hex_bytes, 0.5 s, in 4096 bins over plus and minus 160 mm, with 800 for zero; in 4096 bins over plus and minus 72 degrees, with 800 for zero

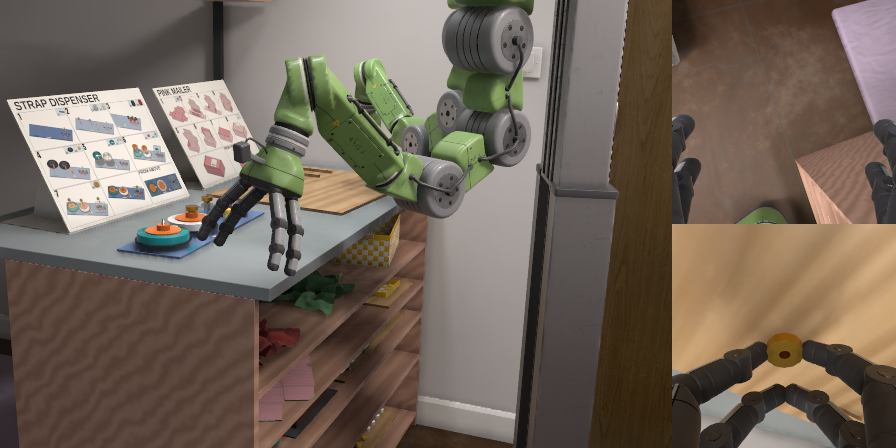R 76 370 2259, -8 94 33, -97 0 -22, 21, tips 18 -18 146, 18 20 146, -18 6 146, -18 -5 146. L -119 316 1101, -33 91 -26, -75 -8 66, 126, tips 18 74 147, 18 -74 147, -18 -74 147, -18 74 147. Base. Camera 449, 1 24 97, 100 -3 0

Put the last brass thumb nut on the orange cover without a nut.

8EB9B86EE73F8005EFF32800800800800800800800800800800800800800800800800800800000800800800800800800800800800800800800800800800
